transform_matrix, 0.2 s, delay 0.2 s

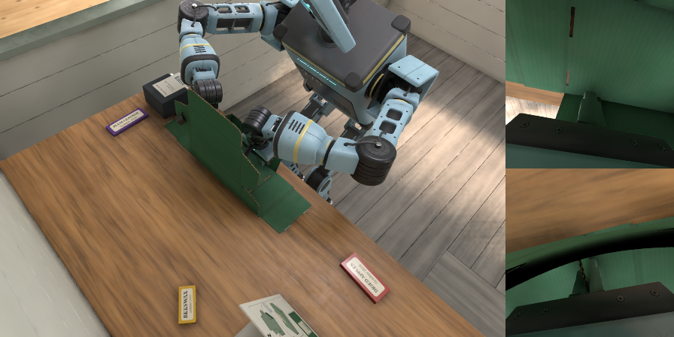R 566 -109 16, 11 1 -99, 2 -100 -1, 2. L 482 75 30, -20 0 -98, 1 -100 0, 0. Base. Camera 1018 525 939, -44 -40 -81, -73 67 7
right matrix: 0.993 0.018 0.115 0.566 0.017 -1.000 0.007 -0.109 0.115 -0.005 -0.993 0.016; gripper: 0.002
left matrix: 0.981 0.009 -0.196 0.482 0.010 -1.000 0.002 0.075 -0.196 -0.004 -0.981 0.030; gripper: 0.000
base: 0.000 0.000 0.000

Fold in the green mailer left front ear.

right matrix: 0.996 0.017 0.084 0.569 0.017 -1.000 0.008 -0.110 0.084 -0.006 -0.996 -0.002; gripper: 0.000
left matrix: 0.990 0.017 -0.142 0.508 0.017 -1.000 0.001 0.141 -0.142 -0.004 -0.990 0.038
